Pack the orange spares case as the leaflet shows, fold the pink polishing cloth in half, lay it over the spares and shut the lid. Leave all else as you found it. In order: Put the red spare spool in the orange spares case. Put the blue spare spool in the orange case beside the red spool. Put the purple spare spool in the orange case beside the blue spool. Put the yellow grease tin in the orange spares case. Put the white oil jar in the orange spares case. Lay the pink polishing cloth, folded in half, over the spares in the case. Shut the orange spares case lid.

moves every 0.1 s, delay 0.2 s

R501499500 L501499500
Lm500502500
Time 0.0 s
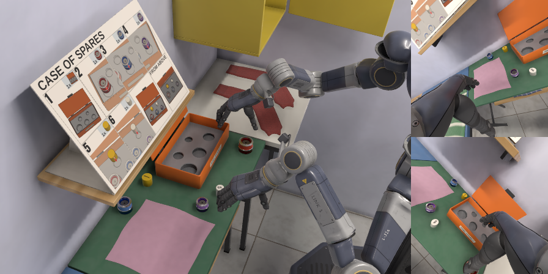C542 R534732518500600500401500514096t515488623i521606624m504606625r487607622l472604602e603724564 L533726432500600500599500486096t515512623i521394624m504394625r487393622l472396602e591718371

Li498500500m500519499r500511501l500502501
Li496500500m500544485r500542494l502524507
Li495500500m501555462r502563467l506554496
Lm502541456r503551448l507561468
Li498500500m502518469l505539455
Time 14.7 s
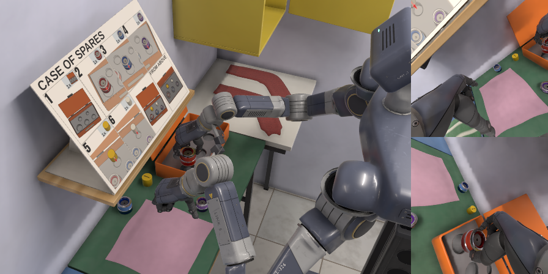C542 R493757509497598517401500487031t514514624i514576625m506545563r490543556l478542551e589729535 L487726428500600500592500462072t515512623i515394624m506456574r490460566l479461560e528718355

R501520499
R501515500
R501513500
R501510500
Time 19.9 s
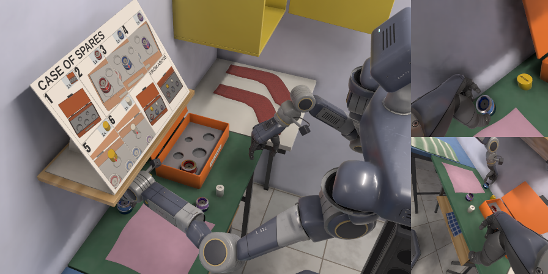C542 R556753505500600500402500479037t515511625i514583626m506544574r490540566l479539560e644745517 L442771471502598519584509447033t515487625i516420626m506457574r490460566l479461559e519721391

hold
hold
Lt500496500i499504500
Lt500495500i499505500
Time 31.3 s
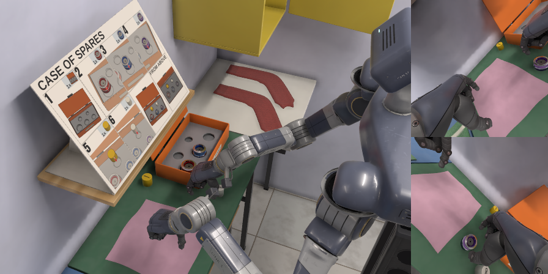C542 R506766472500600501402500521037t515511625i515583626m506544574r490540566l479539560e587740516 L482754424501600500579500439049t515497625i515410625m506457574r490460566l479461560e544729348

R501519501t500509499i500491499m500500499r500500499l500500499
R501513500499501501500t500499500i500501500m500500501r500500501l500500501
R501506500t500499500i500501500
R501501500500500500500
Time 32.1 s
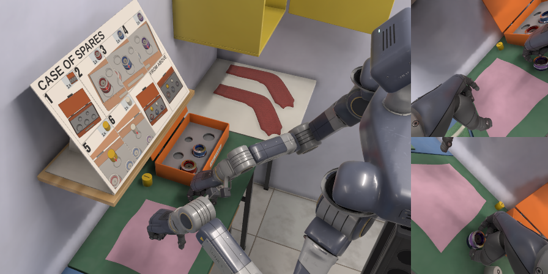C542 R505775473500600500402500522030t515516624i515578625m506544574r490540566l478539560e592743515 L482754424501600500579500439049t515497625i515410625m506457574r490460566l479461560e544729348

Rt500504500i500495500
Rt500503500i500495500
Rt500499500i500499500
Rt500508499i500492499m500500499r500500499l500500499
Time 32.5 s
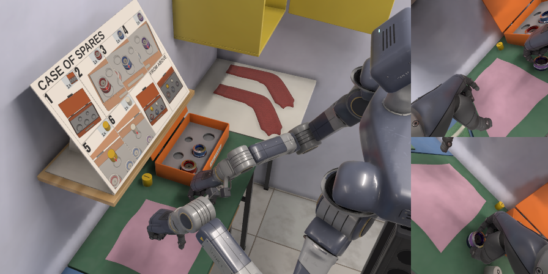C542 R505775472500600500402500522023t515520624i515573626m506544574r490540566l479539560e592743515 L482754424501600500579500439049t515497625i515410625m506457574r490460566l479461560e544729348

Rt501516496i502485496m500500497r500500497l500500497
Rt502522494i503480494
Rt502521495m500500497r500500497l501500497
Rt502522495i502479494m500500497r500500497l501501497
Rm500500497
Rm500500497r500500497l500500498
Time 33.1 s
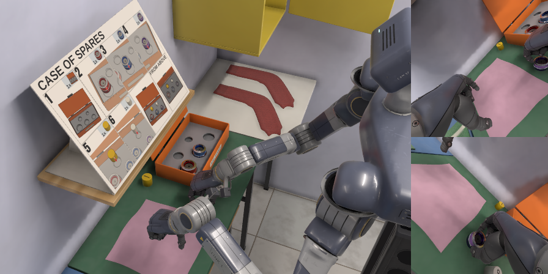C542 R505775473500600500402500522020t515522624i516571625m506544571r490540563l479539557e592743515 L482754424501600500579500439049t515497625i515410625m506457574r490460566l479461560e544729348

R502498501m500500497r500500497l500500498
R502493501
R503485504m500500497r500501498l500501498e496495506
R507475513
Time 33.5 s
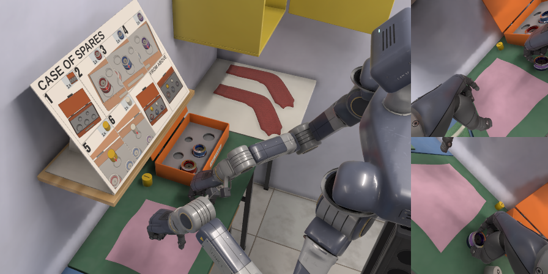C542 R506775473500600500402500522020t515522624i515571625m506544567r490540559l479540554e592743515 L482754424501600500579500439049t515497625i515410625m506457574r490460566l479461560e544729348

R512469525m500500497r500501498l500501498
R515468536
R516472543
R513478547m500501499r499502499l500501500e518498517
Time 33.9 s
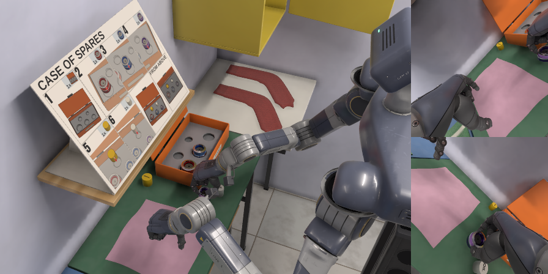C542 R509764480500600500402500522020t515522624i515571625m506544564r490541557l478541552e594742520 L482754424501600500579500439049t515497625i515410625m506457574r490460566l479461560e544729348

R510483549e517496518
R506489551e517496516
R504493552e516496514
R501496554e513495514
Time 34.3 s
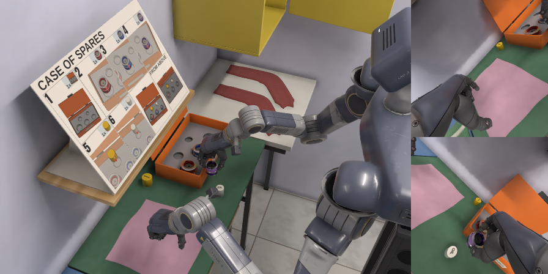C542 R514755501500600500402500522021t515522624i515571625m506545563r490543556l478542551e603741526 L482754424501600500579500439049t515497625i515410625m506457574r490460566l479461560e544729348

R499499554e511494514
R498501553
R498502553
R497503552
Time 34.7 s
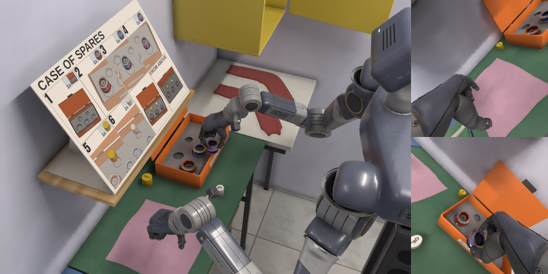C542 R514754524500600500402500522021t515522624i515571625m506545562r490543556l478542551e608739532 L482754424501600500579500439049t515497625i515410625m506457574r490460566l479461560e544729348

R496504548
R497503538
R499502527
R500501515e501495506
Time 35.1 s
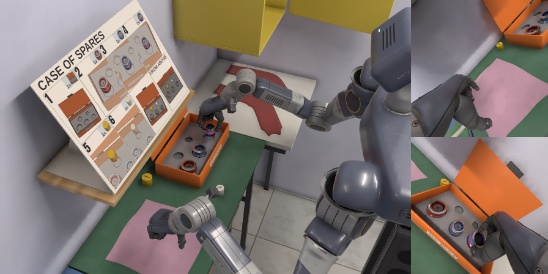C542 R512756546500600500402501522021t515522624i515571625m506545562r490543556l478542551e609735537 L482754425500600500579500439049t515497625i515410625m506457574r490460566l479461560e544729348

R500500506
hold
hold
hold
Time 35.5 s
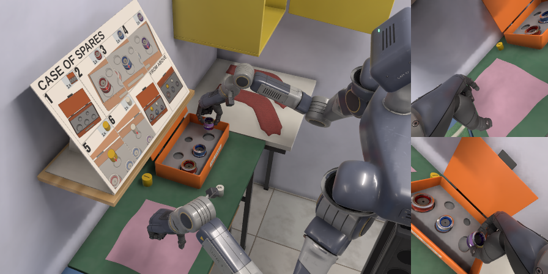C542 R511756552500600500402500522021t515522624i515571625m506545562r490543556l478542551e609734538 L482754425500600500579500439049t515497625i515410625m506457574r490460566l479461560e544729348

hold
hold
R501500499
hold
R501499499
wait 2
R501504499
R501511498
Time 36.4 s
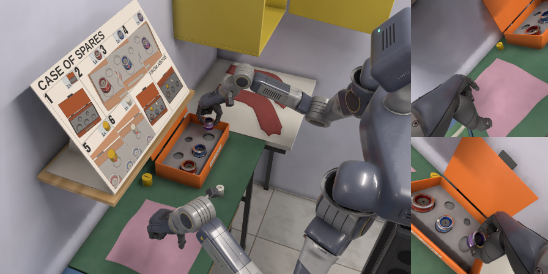C542 R511757552500600500402500522021t515522624i515571625m506545562r490543556l478542551e609734538 L482754425500600500579500439049t515497625i515410625m506457574r490460566l479461560e544729348

R501519498
R501524499
R502522499
R502517499
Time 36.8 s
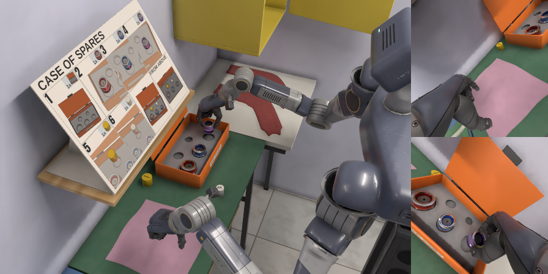C542 R511763551500600500402500522021t515522624i515571625m506545562r490543556l478542551e610737535 L482754425500600500579500439049t515497625i515410625m506457574r490460566l479461560e544729348

R501512500
R501511500
R501508499
R501506498
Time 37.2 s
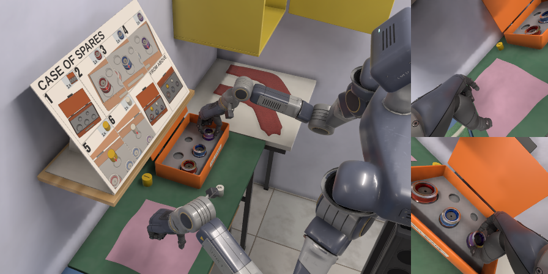C542 R512769551500600500402500522021t515522624i515571625m506545562r490543556l478542551e611739533 L482754425500600500579500439049t515497625i515410625m506457574r490460566l479461560e544729348

hold
hold
Rt501516496i502484496
Rt501506499i501495499
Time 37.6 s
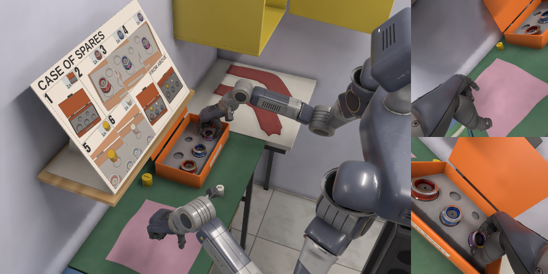C542 R512772551500600500402500522023t515521624i515573625m506545562r490543556l478542551e611739532 L482754424500600500579500439049t515497625i515410625m506457574r490460566l479461560e544729348

Rt500499500i500501500
Rt500498500i500502500
Rt500497500i500503500
Rt500496500i500503500
Rt500495500i500505500m500499505r500500503l501498503
Rt500497500i500503500m500499506r500499504l500499503
Rm500501507r500498507l501498505
Rm500500506r500499504l500499502
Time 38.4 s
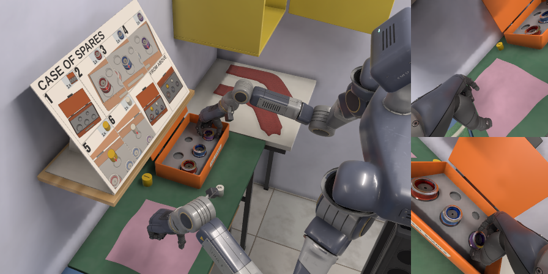C542 R512772551500600500402500522030t514516624i515578625m506544566r490542558l478541553e611739532 L482754425501600500579500439049t515497625i515410625m506457574r490460566l479461560e544729348

R501498500m500500505r500501503l500500502
R501493500m500499504r500500502l500500502
R500486499t500498500i500502500r500500502
R498482495501499501500
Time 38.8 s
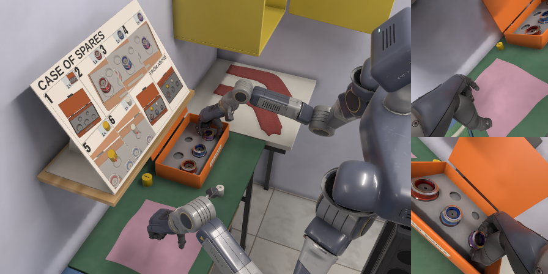C542 R512771551500600500402500522030t514516624i515578625m506544573r490542563l478540557e611739533 L482754425500600500579500439049t515497625i515410625m506457574r490460566l479461560e544729348

R495482488501498501500r500500502l500500501e495493507
R489482475503495501500t501499500
R482483463505493501500r500499501l501500501
R476484455506492501500
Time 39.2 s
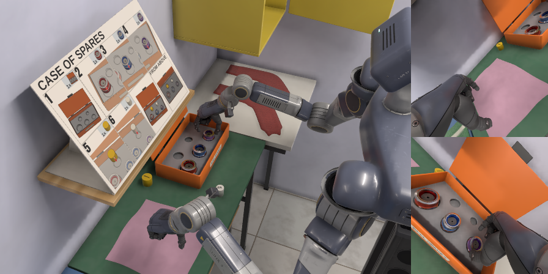C542 R509763546499600502402498518033t515514624i515579625m506544574r490541566l478540558e609737535 L482753425500600500579500439049t515497625i515410625m506457574r490460566l479461560e544729348

R473487452506491502500
R472490453506491502500l500499501
R471492454506491502500e468488497
R468494456507490503500e466485496
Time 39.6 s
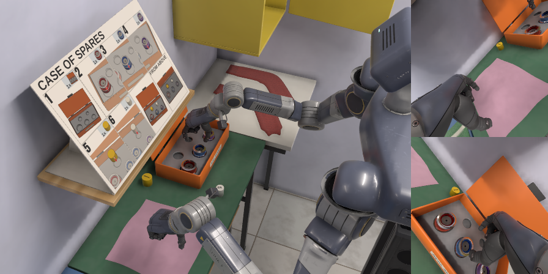C542 R497758526496599511400495505033t515514624i515579625m506544574r490540566l479539559e597734534 L482754424501600500579500439049t515497625i515410625m506457574r490460566l479461560e544729348

R465497458507489503500
R462501461507489503500
R459505465507489503500
R457510472507489503500
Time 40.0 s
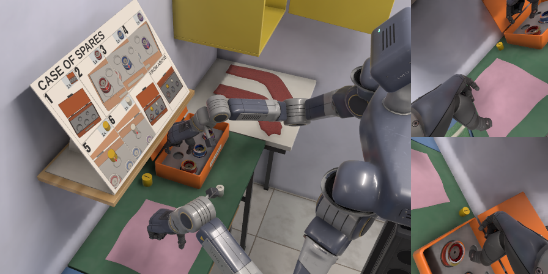C542 R481757508490597521401493488033t515514624i515579625m506544574r490540566l478539560e582728530 L482754424500600500579500439049t515497625i515410625m506457574r490460566l479461560e544729348

R457515480507490503500
R465516489506492503500
R476513496504494502500
R487508500502496502500
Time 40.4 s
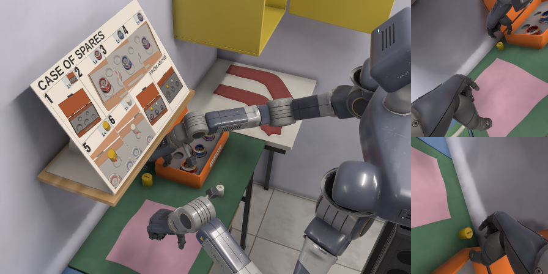C542 R464762499484595528404492474033t515514624i515580625m506544574r490540566l478539560e570722523 L482754424500600500579500439049t515497625i515410625m506457574r490460566l479461560e544729348

R495504502
hold
R501500501500500500500
hold
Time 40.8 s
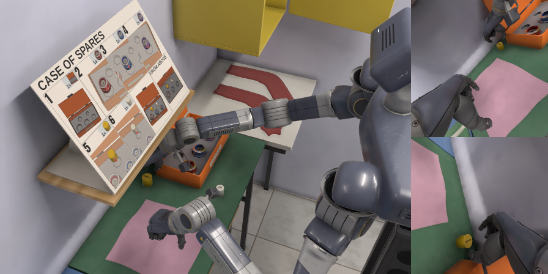C542 R458765498481594530405491470033t515514624i515580625m506544574r490540566l478539560e566719518 L482754424500600500579500439049t515497625i515410625m506457574r490460566l479461560e544729348

hold
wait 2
R502499501
R502499502
hold
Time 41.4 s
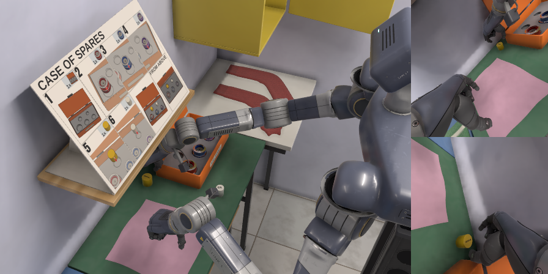C542 R458765498482594530405491470033t515514624i515580625m506544574r490540566l478539560e566719518 L482754424501600500579500439049t515497625i515410625m506457574r490460566l479461560e544729348

hold
R502499500
hold
R502501500t500502500i500498500
R501506500t500509499i501491499m500500499r500500499l501501499
R501513500t500502500i500498500m499500500r500500501l501500500
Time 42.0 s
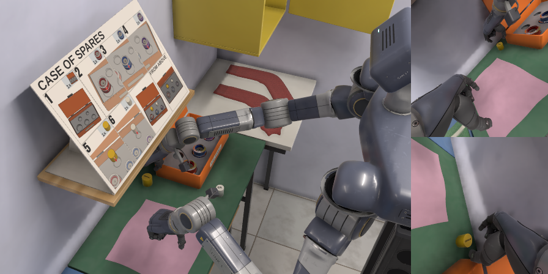C542 R458765499482594530405491470033t515514624i515579625m506544574r490540566l478539560e566720519 L482754424501600500579500439049t515497625i515410625m506457574r490460566l479461560e544729348

R502519500t500510499i501491499m500500498r500500499l500500499e500503497
R502520499t500499501i500502501m500500501r500500501l500500501e500503497
R501515500
R501508500m500500501
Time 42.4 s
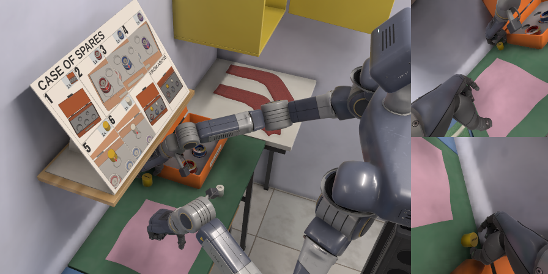C542 R458773499482594530405491470021t515522624i516572625m506543573r490540566l479539559e566721517 L482754424501600500579500439049t515497625i515410625m506457574r490460566l479461560e544729348

Rt500498500
R502500500
Rt500506500i500495500
Rt500506500
